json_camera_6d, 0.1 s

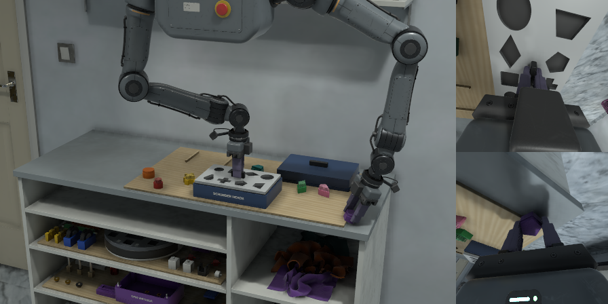R 397 198 2078, -36 82 44, 29 55 -78, 40. L 35 73 2257, 0 94 35, -38 32 -87, 12. Base. Camera 928, 1 -94 -34
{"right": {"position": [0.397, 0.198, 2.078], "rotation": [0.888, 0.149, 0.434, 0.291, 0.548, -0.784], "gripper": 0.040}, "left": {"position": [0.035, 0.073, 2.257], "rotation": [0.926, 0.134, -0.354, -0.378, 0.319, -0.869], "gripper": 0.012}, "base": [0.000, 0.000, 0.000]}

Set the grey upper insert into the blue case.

{"right": {"position": [0.397, 0.198, 2.078], "rotation": [0.888, 0.149, 0.434, 0.291, 0.548, -0.784], "gripper": 0.030}, "left": {"position": [0.035, 0.076, 2.258], "rotation": [0.926, 0.134, -0.354, -0.378, 0.319, -0.869], "gripper": 0.000}, "base": [0.000, 0.000, 0.000]}
